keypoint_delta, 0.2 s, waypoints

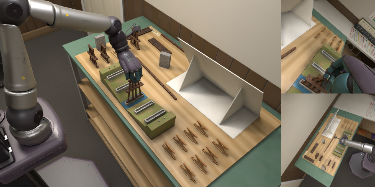R -30 697 720, 0 100 5, 62 4 -78, 3, tips 15 39 124, 21 57 124, 4 56 122, -10 40 66, -21 39 60. Base. Camera 861, 0 74 67, 100 0 0

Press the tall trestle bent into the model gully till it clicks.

R499503499503499497498499504t500513496i500494498m500494497r500500500l500500500 B500500500
